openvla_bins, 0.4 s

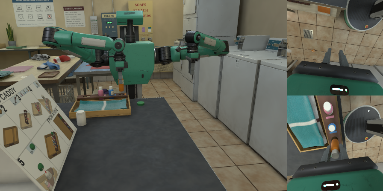R -135 -85 1292, 2 95 32, -10 -31 94, 29. L 293 -145 1355, 2 95 31, -9 -31 95, 26. Base. Camera 443, -2 -95 -30

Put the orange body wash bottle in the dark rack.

127 155 137 128 128 128 1 128 128 128 128 128 128 61 128 128 128
